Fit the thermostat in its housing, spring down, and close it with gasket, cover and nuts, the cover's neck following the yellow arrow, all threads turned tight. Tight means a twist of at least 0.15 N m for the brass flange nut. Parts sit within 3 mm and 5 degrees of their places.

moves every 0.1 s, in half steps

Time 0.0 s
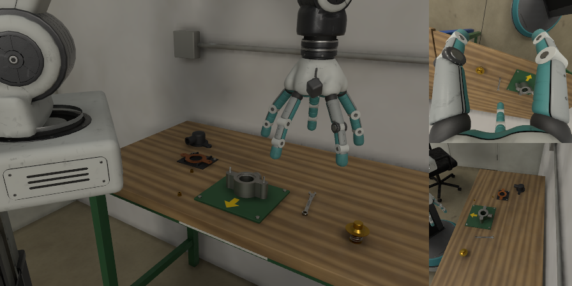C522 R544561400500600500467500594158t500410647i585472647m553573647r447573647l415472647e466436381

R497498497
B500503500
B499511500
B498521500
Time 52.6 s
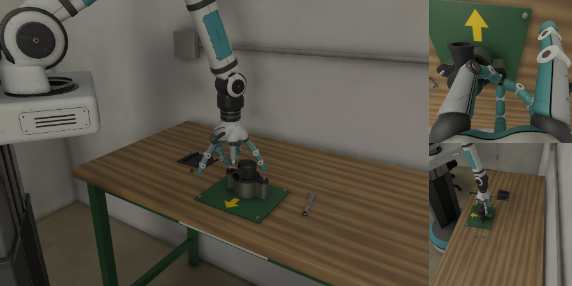C522 R512619493500600500490500600008t500488632i596469642m507510632r493510632l406469643e470466469

R500506497
R500508497
R498508499
R498508499
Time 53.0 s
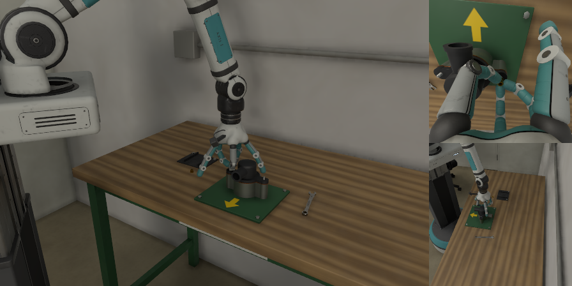C522 R512621493500600500490500600006t500490631i596469642m507509632r493509632l406469643e471467469

R498506499t500502499r502498498
R498506496t500501499
R500498497
hold
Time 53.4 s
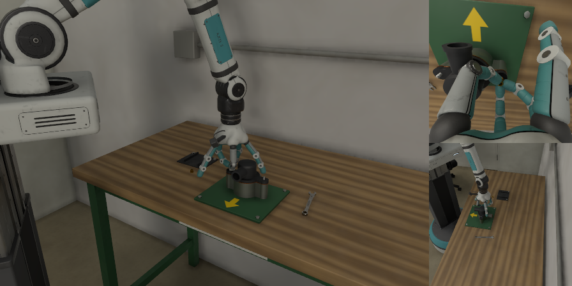C522 R512621493500600500490500600005t500490630i596469642m507509631r493508631l406469643e472467470

Rt500501500
hold
hold
hold
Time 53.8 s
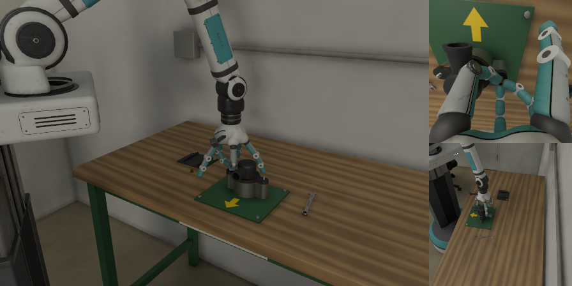C522 R512621493500600500490500600005t500490631i596469642m507509631r493508631l406469643e472467470

hold
R497500497
hold
hold
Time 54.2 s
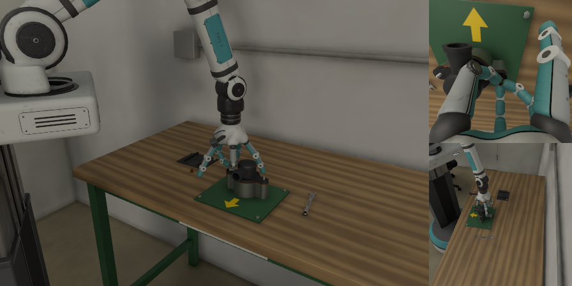C522 R512621493500600500490500600005t500490631i596469642m507509631r493508631l406469643e471467470

hold
R500500497
R500498497
R498498496
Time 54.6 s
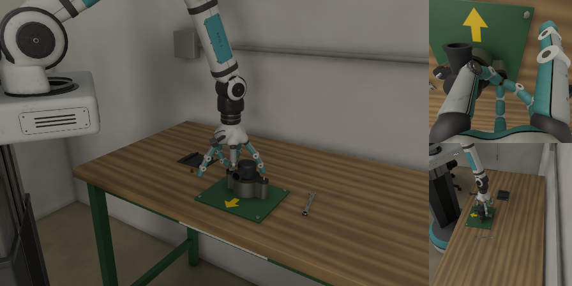C522 R512621493500600500490500600005t500490631i596469642m507509631r494508631l406469643e471467470

R498496496m499498499
R497494497
R497496500
R497500500
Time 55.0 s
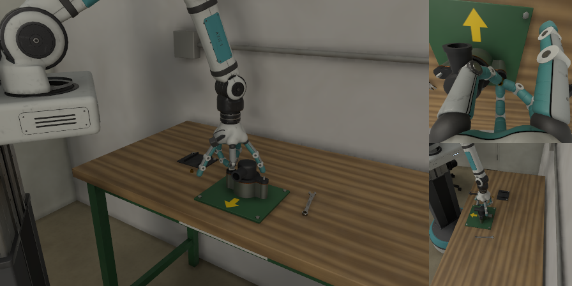C522 R512620493500600500490500600005t500490631i596469642m507509631r494508631l406469643e471467470

R498502499
R500502497t500502499
R500502497
hold
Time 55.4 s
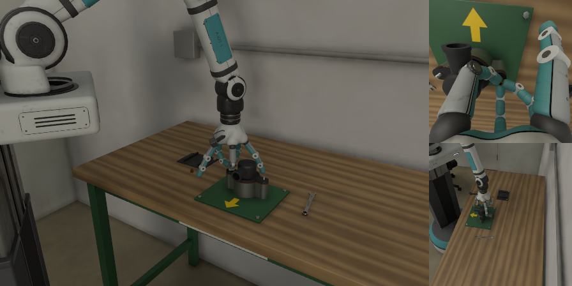C522 R512621493500600500490500600005t500490631i596469642m507509631r494508631l406469643e471467470

R500500497
R501498498
R503498500
hold
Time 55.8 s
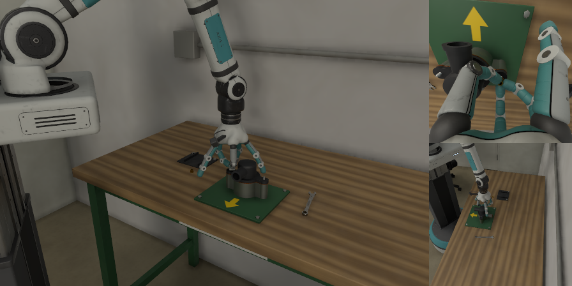C522 R512621493500600500490500600005t500490631i596469642m507509631r494508631l406469643e471467470

R501494496
R501496496
R500500497
R497502497
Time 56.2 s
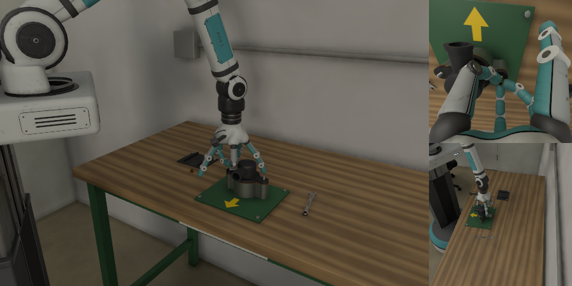C522 R512621493500600500490500600005t500490631i596469642m507509632r494508631l406469643e472467470

R497502497
hold
R498502499
R500500497
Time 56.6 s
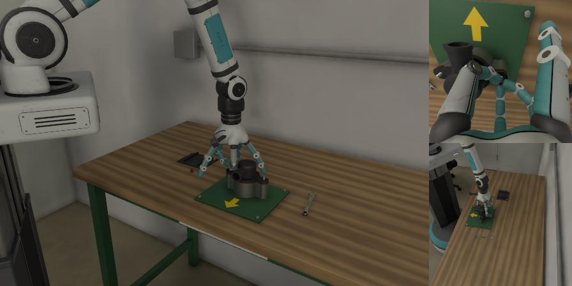C522 R512621493500600500490500600005t500490631i596469642m507509631r494508631l406469643e472467470

R497498495
R497498495
R499496494
R497494495
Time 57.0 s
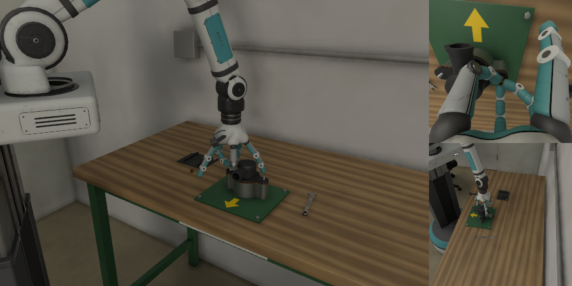C522 R512620493500600500490500600005t500490631i596469642m507509632r494508631l406469643e471467469

R495496496
R497500497m498498499
hold
R500502497
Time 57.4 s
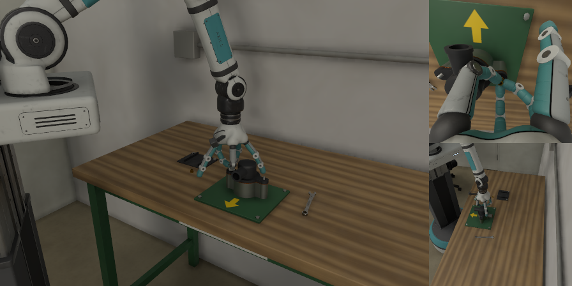C522 R512621493500600500490500600005t500490631i596469642m507509632r494508631l406469643e471467469

hold
R498502499
hold
R497498497
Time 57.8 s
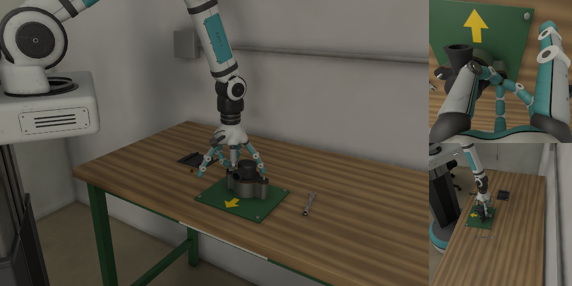C522 R512621493500600500490500600005t500490631i596469642m507508632r494508631l406469643e471467469

hold
R497498500
R496496502
R496496502
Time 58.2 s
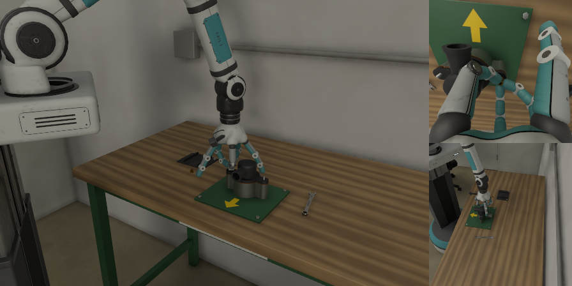C522 R511620493500600500490500600005t500490632i596469642m507508632r493508631l406469643e471467470

hold
R500500497
R500502497
hold
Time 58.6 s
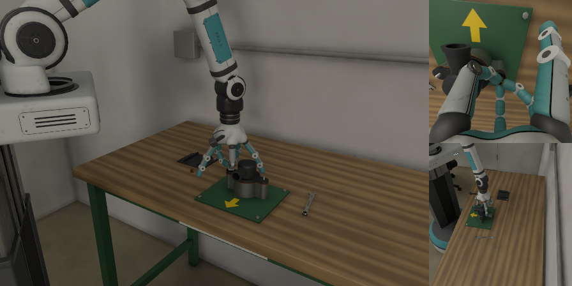C522 R511621493500600500490500600005t500490631i596469642m507508632r493508631l406469643e471467470

R498502499
R500502497
R500498497
R500498500
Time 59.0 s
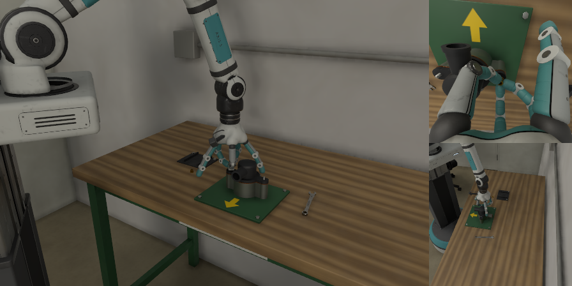C522 R511621493500600500490500600005t500490631i596469642m507508632r494508631l406469643e471467470

R500498500
R502496501r502499500
R501494498t500503498
R500498497
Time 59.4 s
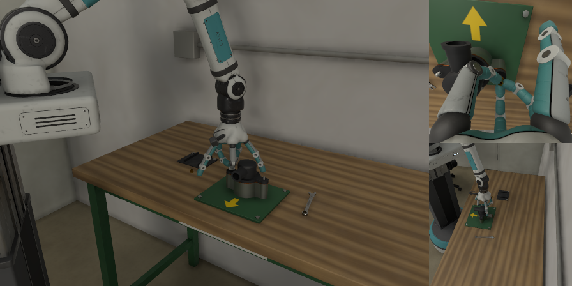C522 R512620494500600500490500600004t500490632i596469642m507508632r494508632l406469643e471467470

hold
R500502497
hold
R498502499
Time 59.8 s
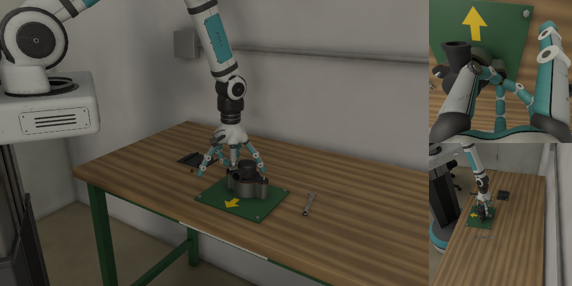C522 R512621494500600500490500600004t500490632i596469642m507509632r494508632l406469643e471467470

R497502497
R498500496
hold
R500500497
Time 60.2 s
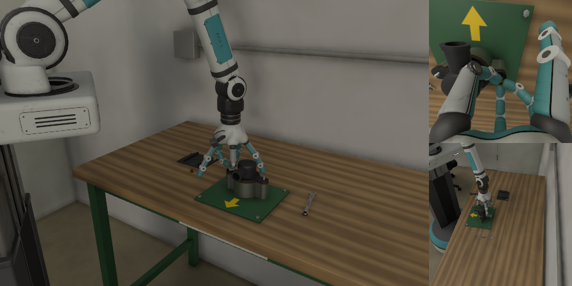C522 R512621494500600500490500600004t500490632i596469642m507509632r494508632l406469643e471467470

hold
R500502497
hold
R500502497
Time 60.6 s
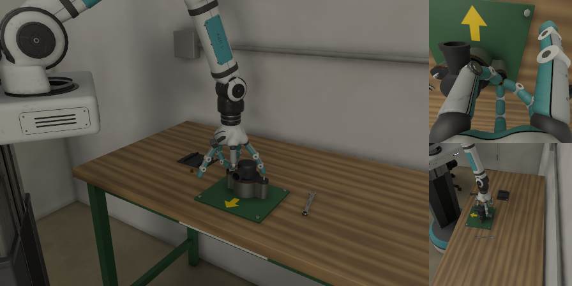C522 R512622494500600500490500600005t500491632i596469642m507509632r494508632l406469643e472468470

hold
R498502499
hold
R498502496
R498504496
hold
R498504499
R498502499
hold
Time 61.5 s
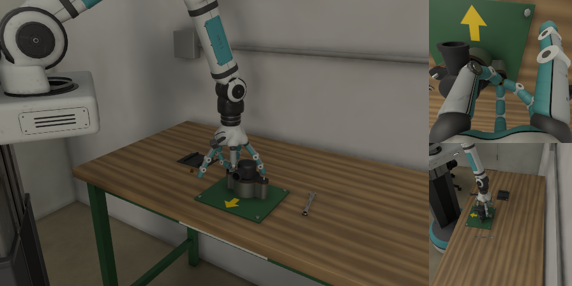C522 R512622494500600500490500600005t500490632i596469642m507509632r494508632l406469643e472468470

R498498499
hold
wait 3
R500498497498502499500t500504497m498498499r501499499
R498498496495508493500t500502499m499499500r500499500
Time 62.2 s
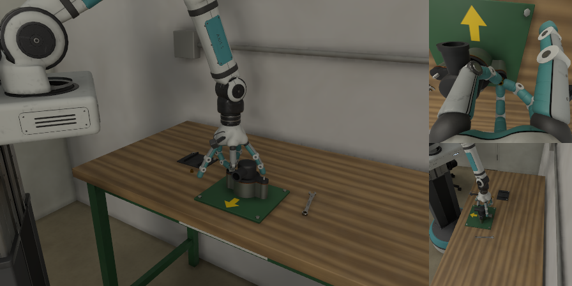C522 R512622494501600499492501600005t500490632i596469642m507509632r494508632l406469643e472468470

R497496495495516488500t500499500m499500500r499500500
R495496496494528485500m500501500
R497494497495536488500m501501500r499501500
R501494498498538490500t500499500r499501500
